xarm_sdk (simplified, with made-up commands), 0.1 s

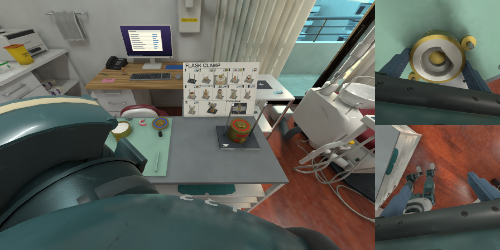R 373 -303 476, 0 0 -100, 0 -100 0, 110. L 26 685 41, 0 0 -100, -12 -99 0, 96. Base. Head 42 45. Camera 90 55 541, 52 47 -71, 67 -74 0
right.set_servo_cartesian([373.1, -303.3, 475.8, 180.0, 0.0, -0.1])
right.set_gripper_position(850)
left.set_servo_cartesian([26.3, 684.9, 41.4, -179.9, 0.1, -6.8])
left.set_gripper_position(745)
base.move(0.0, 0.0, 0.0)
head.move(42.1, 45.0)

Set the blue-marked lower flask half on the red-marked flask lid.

right.set_servo_cartesian([372.9, -303.1, 475.6, 180.0, 0.0, -0.1])
left.set_servo_cartesian([26.3, 684.9, 55.4, -179.7, 0.0, -6.7])
left.set_gripper_position(680)
base.move(0.0, -0.1, 0.0)
